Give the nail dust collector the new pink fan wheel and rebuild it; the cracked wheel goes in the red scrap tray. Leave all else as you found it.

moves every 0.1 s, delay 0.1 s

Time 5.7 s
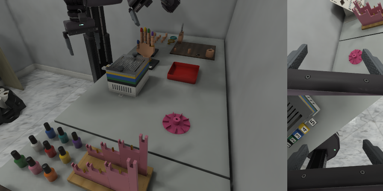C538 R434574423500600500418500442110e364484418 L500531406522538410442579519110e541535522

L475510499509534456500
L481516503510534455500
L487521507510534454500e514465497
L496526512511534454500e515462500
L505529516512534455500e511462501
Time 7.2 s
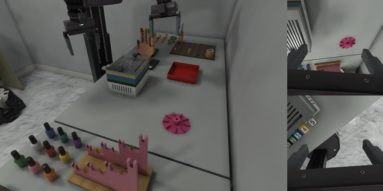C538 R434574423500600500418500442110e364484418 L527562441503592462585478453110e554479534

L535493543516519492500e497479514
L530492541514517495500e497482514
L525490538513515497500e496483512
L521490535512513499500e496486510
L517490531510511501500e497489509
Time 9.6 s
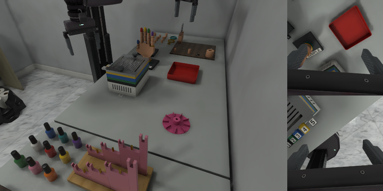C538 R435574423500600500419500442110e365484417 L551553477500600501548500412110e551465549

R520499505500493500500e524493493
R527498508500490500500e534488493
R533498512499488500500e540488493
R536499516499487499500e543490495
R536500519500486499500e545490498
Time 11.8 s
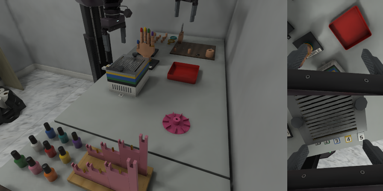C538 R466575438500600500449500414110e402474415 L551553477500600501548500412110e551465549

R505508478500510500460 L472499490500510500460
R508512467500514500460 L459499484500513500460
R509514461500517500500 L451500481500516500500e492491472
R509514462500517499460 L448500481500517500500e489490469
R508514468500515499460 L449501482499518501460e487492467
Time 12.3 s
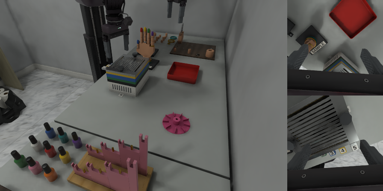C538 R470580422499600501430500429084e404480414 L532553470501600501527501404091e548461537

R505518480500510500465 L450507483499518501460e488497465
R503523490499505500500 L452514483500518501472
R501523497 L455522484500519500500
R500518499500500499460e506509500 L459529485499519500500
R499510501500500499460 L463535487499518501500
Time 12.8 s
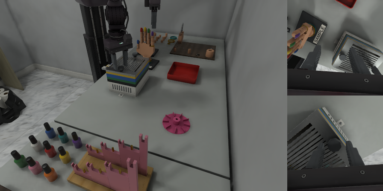C538 R473592414500600501421500438035e407486414 L506561460501600501492501400043e540462516

R498503500499500500471 L465538488500517501500
L467538488500517500500
L469538488499516500500
L478536492499511500500
L489533496500506500500
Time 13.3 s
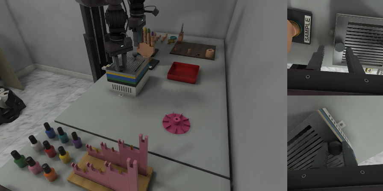C538 R473592414501600501421501438026e408486414 L488582453500600500462500408042e530473498

L496526499
L499519500499500500460
L500510500499500500460
L500502501500500500460
L500499501500500500460
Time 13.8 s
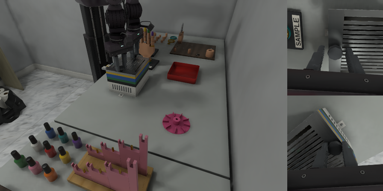C538 R473592414501600500422501438026e408486414 L487593452500600500458500409033e529479494

hold
hold
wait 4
R497503500500477501500 L500499500500477500500
R497503500500454501500e509491504 L500499500500453500500e507512502
R497503500499446500500 L500499500500445500500
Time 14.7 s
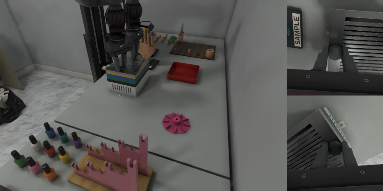C538 R473592414500600501438501422026e409484414 L487593452500600500481500402026e530481495

R497503500499445500500e506497502 L500499501500445500500
R497503500499444501500e503503500 L500499501500445500500
R497503500499444501500 L500499501500445500500
R497503499499444501500e505502501 L499499502500445500500
R497503499499444501500e503503500 L499499502500445500500
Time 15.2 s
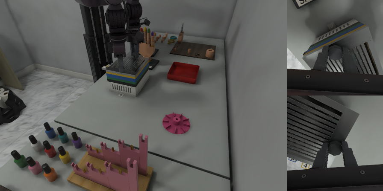C538 R473592415500600501536501407026e410482415 L487593452500600500575500434026e535490497

R497503499499445500500e502503500 L499499502500445500500
R497502499499444500500e502503500 L499499502500445500500
R497502499499444500500 L499499502500445500500
R497502499499445500500e502503500 L498499502500445500500e501506501
R498502499499444499500 L498499502500445500500e500501499
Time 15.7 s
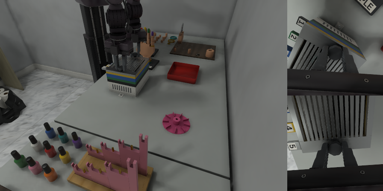C538 R473592415499600501599501484026e410482415 L487593452500600500595500532026e537497498

R498502499499444499500e500504499 L498499502500446500500e500498499
R498502499499444499500e499507498 L498499502500446500500e500499499
R498502499499445499500 L497499502500445500500e499498498
R498502499499444499500e501503500 L497499502500445501500e499499499
R499502499500444500500e501505499 L497499501500445501500e501502500
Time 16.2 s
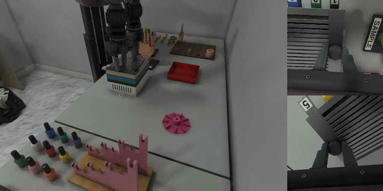C538 R473592415500600500564500577026e410481415 L487593452501600500520500598026e537496498

R499502499500444500500e502503500 L497499501500445501500e499500498
R499502499500445500500e502503500 L497499501500445501500e499500498
R499502499500445500500e501502500 L497499501500445501500e499499499
R499502500500444500500e500504499 L497499500500445501500
R499502500500444500500 L497499500500445500500e499501499
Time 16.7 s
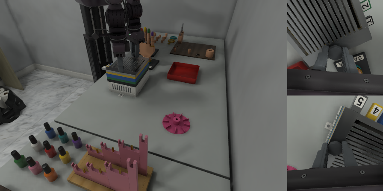C538 R473592414500600500465500594026e410482415 L487593452500600500425500566026e537497498

R499502500500444500500e502502500 L497498500500445500500e500500500
R499502500500445500500 L498498500499446500500
R498502500500449500510 L498498500499450500510
R498502500500467500500 L498498500500469500500
R498502500500487500500 L499499500500488500500
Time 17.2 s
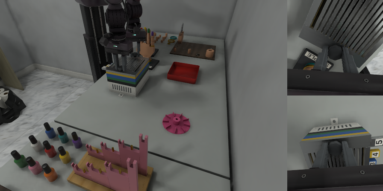C538 R473592414500600500403500524026e411479416 L487593453500600500403500476026e537500499

hold
L499499500
hold
hold
hold
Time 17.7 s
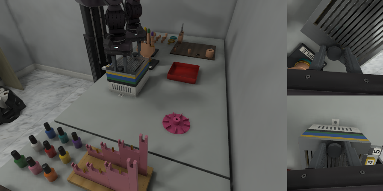C538 R472593414500600500402500519036e411479416 L487593452500600501404500471036e537500499

hold
hold
hold
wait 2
R500499502
hold
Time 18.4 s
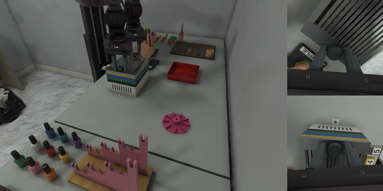C538 R472593414500600500402500519036e411479416 L487593452500600500404500472036e537500499

R500499502
hold
hold
R500500501500523500500 L500500501500523500500e498491498
R500500501500546500500 L500500501500546500500
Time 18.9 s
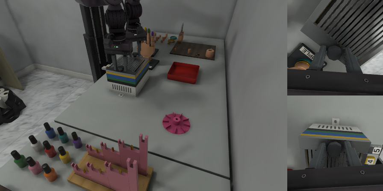C538 R473593414500600500405500532036e411480416 L487593452500600501401500485036e537499499

R500500501500554500500 L500499501500554500500
R499500502500555500500 L499499502500555500500e497487497
R499499501500555500500 L499499501500555501500
R499499501500555500500 L500499501500555500500e496485497
R500498501499555500500 L500499501500555500500
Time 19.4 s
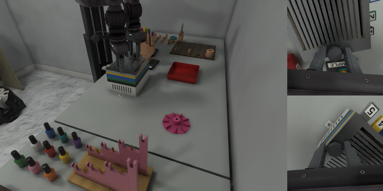C538 R473593414500600500480500598036e406489413 L487593452500600500437500578036e535491497

R500499502500555500500 L500499501500555500500
R500499502500555500500e500511499 L500499501500555500500e493484496
R500500501500555500500 L500500502500555500500
R500500501500554500500 L500500501500554501500
R499500501500555500500e501509500 L500499501500555501500e490484496
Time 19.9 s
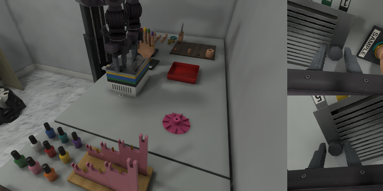C538 R473593414500600500574500567036e404495412 L487593452500600501535499594036e532483495

R500499502500555500500e504501501 L500499501499555500500e492488497
R500499502500555501500e504501501 L500499502499555500500e489484496
R500499502500555500500e504500501 L500500502500555500500e492489497
R500499501500555500500 L500499501500554500500e487484496
R500499501500555500500e503501501 L500500501500555501500e490489497
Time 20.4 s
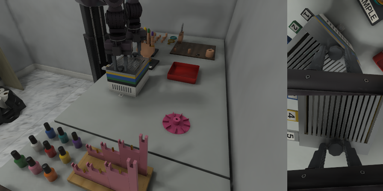C538 R473593414500600500595500469036e404496412 L487593452500600500599500517036e526474493

R499499501500555500500e503501501 L501499500500555500500e498498499
R500499502500555500500e504498501 L500499501500555500500e501501500
R500500502500555501500 L500499501500555500500e501501500
R500499502500555500500e503502500 L500499502500555500500e498499499
R499499502500555500500e502501500 L500500501500555500500e500499500
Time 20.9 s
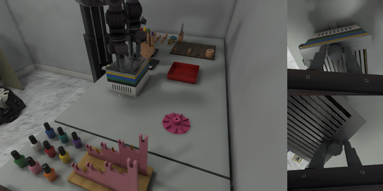C538 R473593415500600501521501402036e404496412 L487593452500600500564500423036e525473493

R500499501500555500500e502502500 L500500501500555500500e502503500
R500500501500555500500e503501500 L500499501500554501500e502501501
R500499501500554500500 L500499501500554501500e500500500
R500498501500550500464 L500499502500550500464
R499499501500532500500 L500500502500532500500
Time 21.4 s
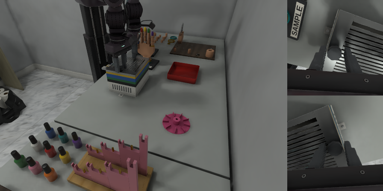C538 R473593415500600500428501430036e403498412 L487593452500600500469500405036e524472493

R499500501500512500500 L500499501500512500500
hold
hold
L499500500499500500500
hold
hold
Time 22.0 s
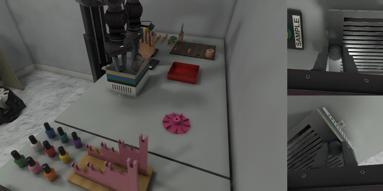C538 R473593415501600501421501438026e403499412 L487593452500600500459501409026e523471493

hold
R500499501499477500500 L499500500500477500500
R500499501499454500500e506489500 L499500500499454500500
R500499501500446500500 L499500500499445500500
R500499501499445500500 L499500500499445500500
R500499501499445500500e508488502 L499500500499444500500
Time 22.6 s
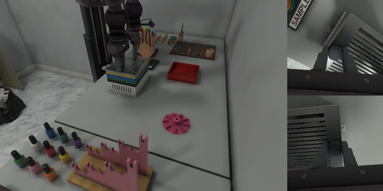C538 R473593415500600501485501401026e404494412 L487593452500600501532501405026e528478494

R500499501499445500500 L499500500499444500500
R500499501499445500500e509486503 L499500500499444500500
R500499502499445500500 L499500500499444500500
R500499502499444500500 L499500500499444500500
R500499502500445499500e509486504 L499500500499444500500e505515502
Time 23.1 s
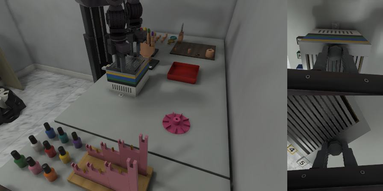C538 R473593414499600500578501438026e408487414 L487593452500600501598500480026e534487496

R500499502500445499500 L499500500500444500500
R500499502500445499500 L499500500500444499500
R500499502500445500500e504495502 L500500500500445499500
R499499502500445499500e501502500 L500500500500444499500
R499499502500445499500e501501500 L500500500500444499500e501511501
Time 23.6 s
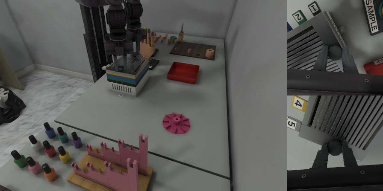C538 R473593414499600500593501536026e411482415 L487593452499600500567500575026e537495498

R499499502500445500500e500503499 L500499500500444499500e499502500
R499499502500445500500 L500499500500444499500
R499499502500445500500e501501500 L500499500500444499500e498500498
R499499502500445500500e499504499 L500499500500444500500e498499498
R499499502500445500500e501502500 L500499500500445500500e498497498
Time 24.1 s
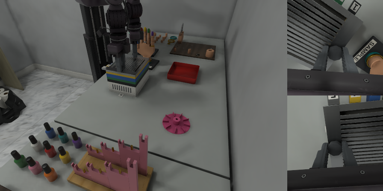C538 R473593414500600499516501599026e410482415 L487593452500600500469500595026e537496499

R499499502500445500500e501502500 L500499500500444500500e499500498
R499499501500445500500e501502500 L500499500500444500500e499501499
R499499501500445500500e501502500 L500499500500444500500e499501499
R499499501500446500500e502503500 L500499500500444500500e500503500
R499499501500446500500e502502500 L500499501500445500500e499500500
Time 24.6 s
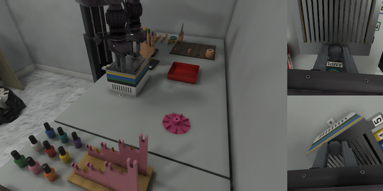C538 R473593415500600500423500563026e410482415 L487593452500600500402500521026e537496498

R499499501500450500510 L499499501500449500510
R499499501500468500500 L499499501500468500500
R499499501500488500500 L499499501500488500500
hold
L500500501
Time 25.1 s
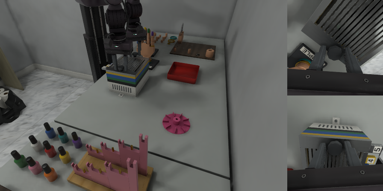C538 R473593415501600500402501519036e410480416 L487592452500600500404500471036e537498499

hold
hold
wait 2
R500499501500523500500 L500499501500523500500e499492497
R500499501500546500500 L499499501500546500500
R499499501500554500500 L499499501500554500500e496484496
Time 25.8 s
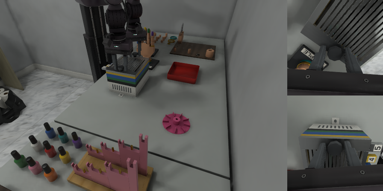C538 R473592415501600500409500542036e409483415 L487593452500600500400500495036e536495498

R499500501500555500500 L499499501500555500500
R500500501500555500500 L500499501500555500500
R500499501500555500500 L500500502500555500500e495486497
R500499501500555500500 L500500502500555500500
R500499502500555500500e499511499 L500499501500555500500e492484496
